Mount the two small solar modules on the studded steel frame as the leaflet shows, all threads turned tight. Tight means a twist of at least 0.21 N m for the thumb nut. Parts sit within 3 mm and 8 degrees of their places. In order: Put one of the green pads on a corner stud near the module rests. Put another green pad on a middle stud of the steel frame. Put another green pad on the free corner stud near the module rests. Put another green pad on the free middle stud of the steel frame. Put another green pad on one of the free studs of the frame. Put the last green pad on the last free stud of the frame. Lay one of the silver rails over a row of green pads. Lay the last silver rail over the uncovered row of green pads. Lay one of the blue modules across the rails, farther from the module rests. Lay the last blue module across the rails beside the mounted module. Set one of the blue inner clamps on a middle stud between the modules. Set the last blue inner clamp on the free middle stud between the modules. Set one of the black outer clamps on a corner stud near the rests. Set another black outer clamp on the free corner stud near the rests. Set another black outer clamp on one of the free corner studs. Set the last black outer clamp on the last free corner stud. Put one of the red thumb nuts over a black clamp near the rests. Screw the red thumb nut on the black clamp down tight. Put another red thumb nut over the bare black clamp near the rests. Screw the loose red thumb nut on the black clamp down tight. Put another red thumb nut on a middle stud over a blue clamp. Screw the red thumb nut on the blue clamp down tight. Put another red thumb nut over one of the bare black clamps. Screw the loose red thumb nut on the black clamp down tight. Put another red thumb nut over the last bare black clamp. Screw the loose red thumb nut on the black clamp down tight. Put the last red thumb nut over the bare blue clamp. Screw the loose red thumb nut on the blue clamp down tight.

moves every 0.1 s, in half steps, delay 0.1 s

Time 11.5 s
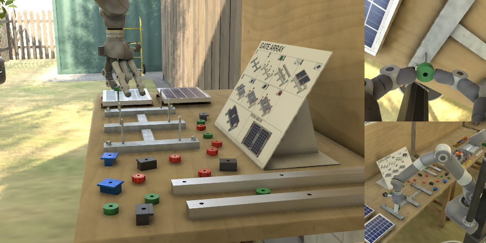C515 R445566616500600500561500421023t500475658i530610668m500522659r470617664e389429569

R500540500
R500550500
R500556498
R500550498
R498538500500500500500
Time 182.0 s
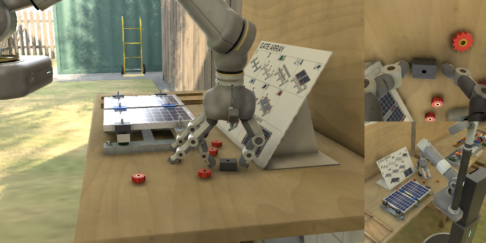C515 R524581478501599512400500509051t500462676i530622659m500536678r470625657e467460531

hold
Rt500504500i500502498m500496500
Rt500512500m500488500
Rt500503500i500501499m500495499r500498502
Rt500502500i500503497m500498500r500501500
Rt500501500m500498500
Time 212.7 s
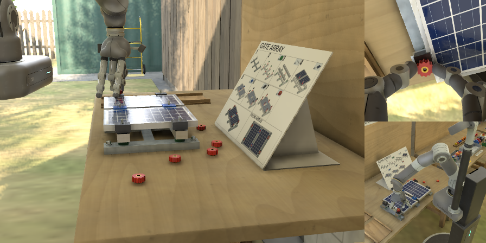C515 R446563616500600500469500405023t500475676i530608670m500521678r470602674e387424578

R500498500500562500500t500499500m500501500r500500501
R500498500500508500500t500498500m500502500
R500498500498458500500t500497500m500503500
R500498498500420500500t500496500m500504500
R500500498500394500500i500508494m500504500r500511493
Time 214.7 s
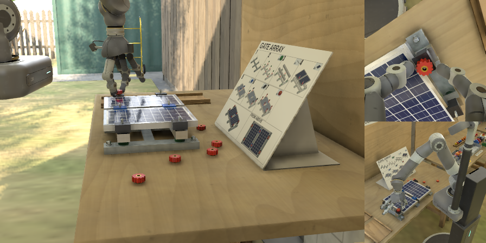C515 R446563616500600500531500595035t500470676i530622659m500528678r470625657e409420562

R498500500500392500500
R500500498500392500500
R500500498500392500500
R500500500500392500500
R500500500500390500500
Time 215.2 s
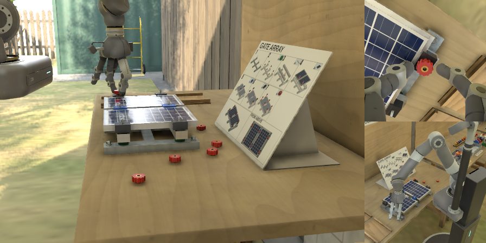C515 R446563616500600500432500573035t500470676i530622659m500528678r470625657e415420557

R500500500500390500500
R500500498498392500500e522506486
R500500498498392500500t500505500i500503498m500495500
R500500500500390500500
R500500498500398500500t500505500m500495500
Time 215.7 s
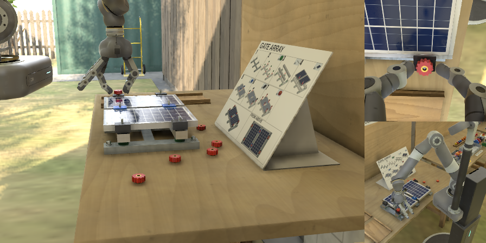C515 R445563616500600500403500476031t500472676i530623658m500526678r470625657e422422553

R500500498500418502500t500505500m500495500
R500500500500442502500t500505500m500495500
R500500500500472500500t500503499i500499501m500496499r500499501
Rt500505498i500494505m500492497r500495504
R498500500500500500500t500507497i500493506m500488495r500493506
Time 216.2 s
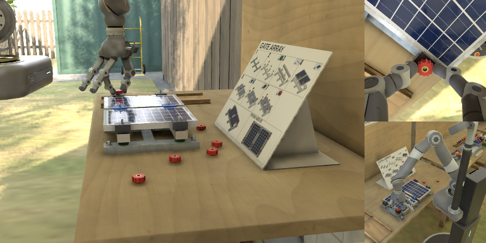C515 R446563616500600500431500428023t500475676i530624657m500522679r470624657e428423549

Ri500492506m500490496r500492506
Rt500504499i500492506m500494498r500492506
R498500500500508500500t500502499i500492506m500497499r500492506
R498502500500530500500i500492505r500492505e487496511
R500502500500556500500i500493505r500493504
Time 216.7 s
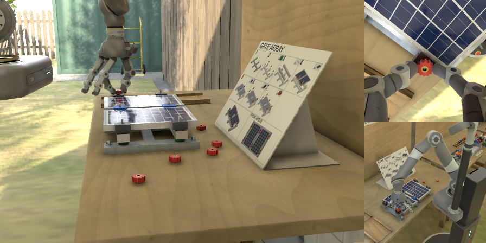C515 R446563616500600500427500432023t500475676i530612667m500521678r470612667e428423549

R500500500500584500500t500504499m500496499r500495503
R500500500500604500500i500496503m500494498r500496503
R500500500500608500500t500505498i500496502m500493497r500494504
R500500500500608500500t500506498i500496502m500491497r500493504
R500500500500610500500t500507498i500496502m500490497
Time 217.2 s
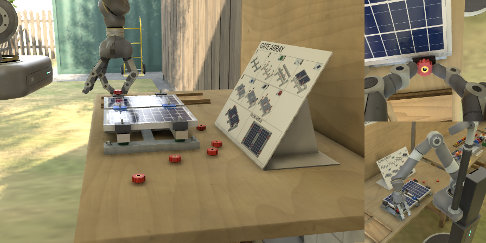C515 R446563616500600500401500514022t500476675i530604672m500521677r470603672e422422554

R500498500500610500500i500495503r500496502
R500500500500610500500t500507498i500495503r500496502
R500500500500608500500i500496502e469496523
R500498500500608500500
R500500500500610500500r500498501
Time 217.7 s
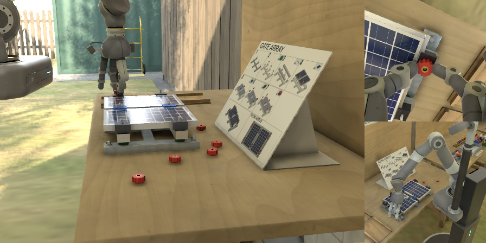C515 R446563616500600500464500593021t500476675i530597676m500521678r470597676e414420559

R500500500500610500500
R500498500500608500500i500498500
R500500500500608500500
R500500500500610500500
R500498500500610500500
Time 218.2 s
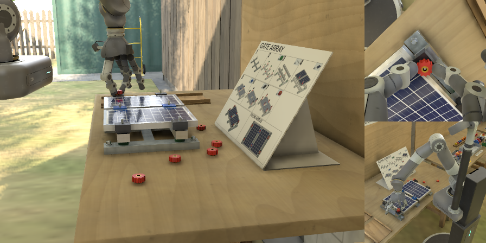C515 R446563616500600500564500577021t500476675i530595676m500521678r470596676e408420563

R500500500500610500500
R500500500500610500500
R500498498500612500500
R500500498500614500500e467504524
R500500500500614500500
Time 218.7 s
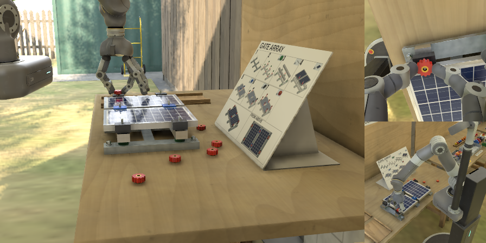C515 R446563616500600500598500480021t500476675i530595676m500521678r470596676e401420568

R500498500498614500500
R500498498500614500500
R500500498500616498500
R498500500500616500500
R498498500500602500500t500504499m500495498
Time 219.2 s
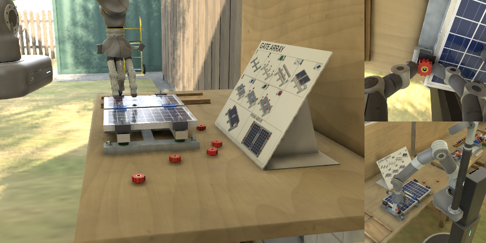C515 R446563616500600500525500403021t500476676i530595676m500520678r470596676e392422574

R500498500500580500500t500501500m500499500
R500498500500542500500t500499500m500501500
R500496498498488500500t500497500m500502500
R500498498498442500500t500496500m500503500
R500500500500410500500t500495500i500507497m500505500r500507497
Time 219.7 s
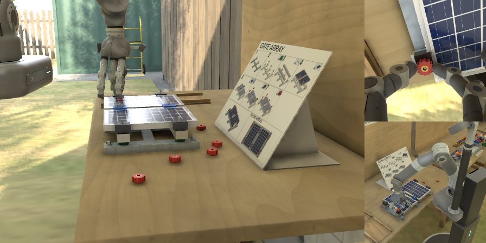C515 R446563616500600500490500401026t500474676i530595676m500523678r470596676e387424578

R500500500500394500500i500518490m500505500r500517490
R502500498500390500500i500520489r500521487
R500498500500392500500i500519487r500518487
R500500500500392500500i500512491r500512490
R500500500500392502500i500508493r500508494
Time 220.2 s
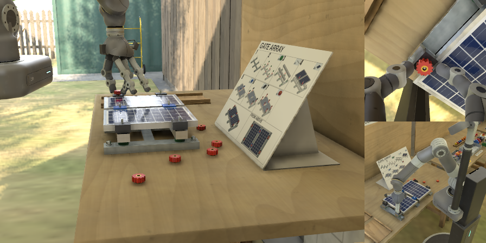C515 R446563616501600500579499439035t500470676i530618663m500528678r470618663e396421572

R500500500500392502500r500505496e524498483
R502498500500392500500i500503498
R500498500500392500500
R500500500500392502500
R500500500500392502500
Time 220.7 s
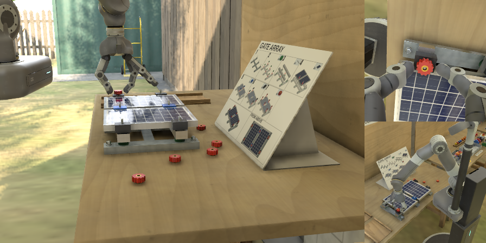C515 R446563616500600500592500539035t500469676i530625657m500528678r470624657e403420566

R500500500500392500500
R498500500500392500500
R498500500500392500500t500505500m500495500
R500500500500392500500
R500500500500402502500t500505500m500495500e519502490
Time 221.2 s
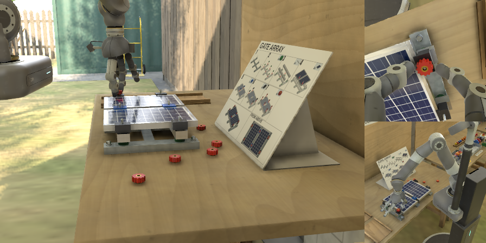C515 R446563616501600500512500599031t500471676i530625657m500526678r470624657e410420561

R500502500500422502500t500505500m500495500
R500500500500448500500t500501500m500498500
R500500500500478500500t500503499i500499501m500496499r500499501
R498500500500496500500t500506498i500496504m500492497r500494505
R500500500t500508497i500492506m500489496r500493506
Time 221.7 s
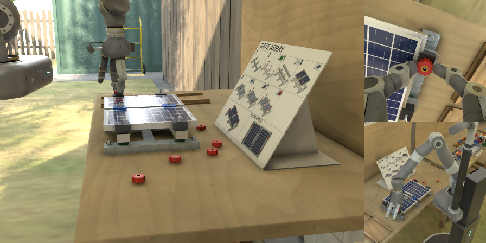C515 R446563616500600500460500592024t500475676i530624657m500522678r470624658e414420559

Ri500492507r500492506
R500500500500512500500t500512496i500492506m500482493r500492506
R500500500500536500500t500521492i500492506m500470486r500492506
R500500500500564500500t500525489i500494504m500464481r500492505
R500500500500590500500t500526489i500499501m500463481r500492505
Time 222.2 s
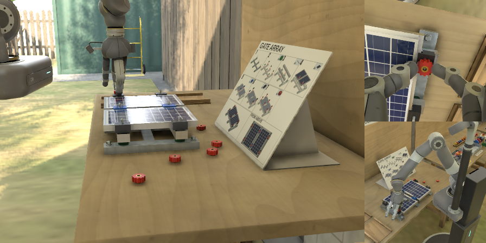C515 R446563616500600500479500598020t500476675i530608670m500520677r470612667e413420560

R500500500500606500500i500502499r500492505
R500500500500612500500i500502498r500492505
R500500500500614500500i500501499r500493504
R500500500500614498500i500499500r500496502
R500500500500612498500i500495503r500498501
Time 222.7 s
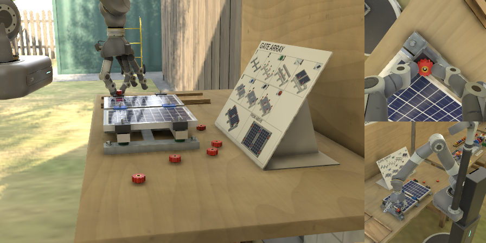C515 R446564616500600500574500568019t500477675i530608670m500520677r470600674e407420564

R500500500500612500500i500494503r500498501e469502521
R500500500500614500500
R500502500500614500500i500496502
R500502498500612500500i500495502r500499500
R500502498500612498500
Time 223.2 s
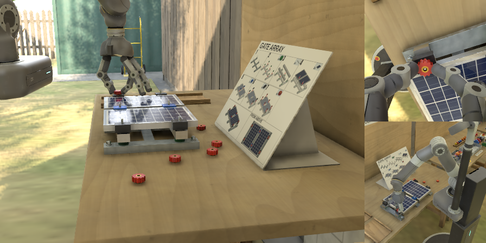C515 R446564616499600500594500466019t500477675i530601674m500520677r470598675e400421569

R500502498500614498500i500496502r500498500
R500502498500614500500i500497501r500498501
R500502500500602500500e467512528
R500502500500582500500
R500502498500554500500
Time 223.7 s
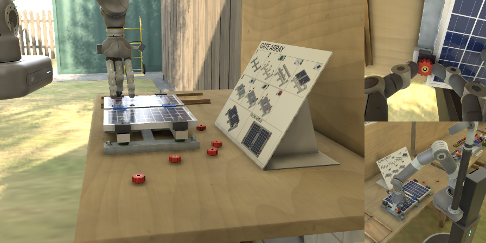C515 R446564616500600500521500402020t500477675i530595676m500520677r470595676e391423575

R500502498498526500500
hold
hold
R500500498500502500500t500521492m500469486
R500498498t500508497m500487496
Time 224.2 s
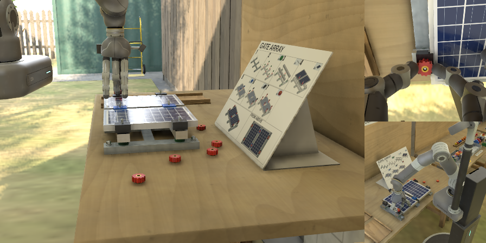C515 R446564616500600500504500400020t500477675i530594676m500521677r470595676e389424577

Rt500499500m500501500
R500496498t500498500m500502500
R500482498t500498500m500503500
R503466492500498500500t500501499m500499499
R514454465500484500500t500497500i500506497m500504500r500505497
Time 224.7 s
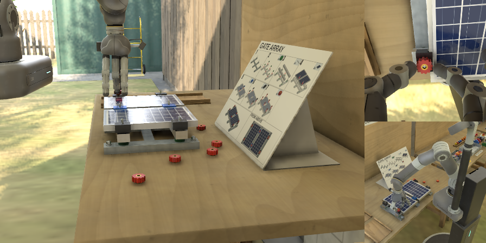C515 R446561616500600500503500400026t500474676i530594676m500523678r470595676e388423576

R528452433500468500500t500495500i500518491m500506500r500517491
R539468406500456502500i500520489r500520488
R543490390500448502500i500518488r500516490
R545500384500446500500t500498500i500512491r500513490
R546500382498446500500i500509492r500510492
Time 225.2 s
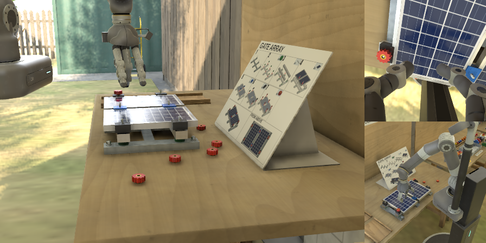C515 R455553593500600501540501408036t500469676i530617664m500529678r470616664e393415559

R546500382498446500500i500506495
R547504385498446500500
R545506384498444500500r500501498
R545504384498444500500r500501499
R545506384498446500500
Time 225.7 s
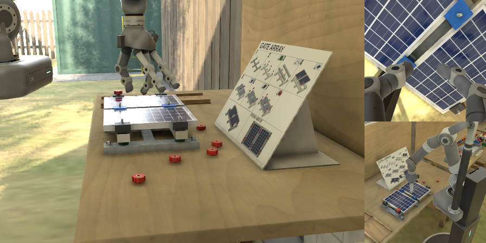C515 R468553560500600500581500441037t500469676i530625657m500529678r470623658e402412546

R547508385500446500500
R547510385500444500500e542510481
R546512382498444498500
R545514384498446498500
R545514384498446500500
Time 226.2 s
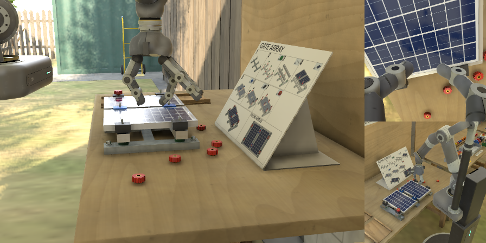C515 R481556528500600501600500491037t500469676i530625657m500529678r470625657e413414539

R548514383498444500500
R545518386498446498500
R540532398500452498500
R532546413500460500500
R520548448498476500500
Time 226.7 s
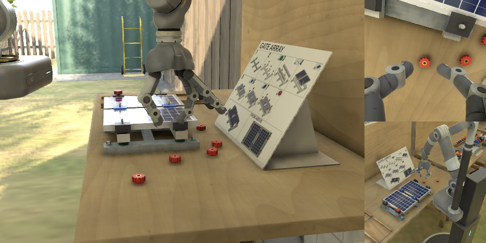C515 R493563498499600501592500539037t500469676i530625657m500529678r470625657e430420527

R508538481498490498500
R500520498
hold
hold
hold
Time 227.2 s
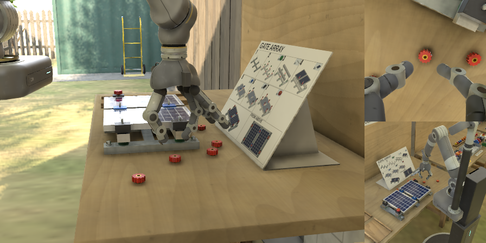C515 R495570493500600500589500546037t500469676i530625657m500529678r470625657e438425522

R500512500
R500528500
R502544500
R500552500
R500544500e528524497
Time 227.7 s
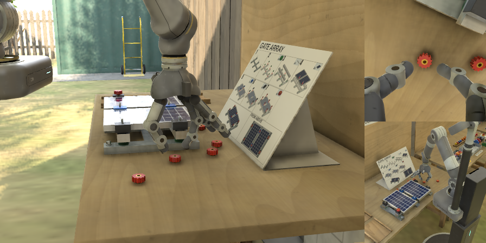C515 R495577493500600500589500546037t500469676i530625657m500529678r470625657e442428521

R500526500e518514500
R500510500e506506501
R498504500
hold
Rt500504500m500496500
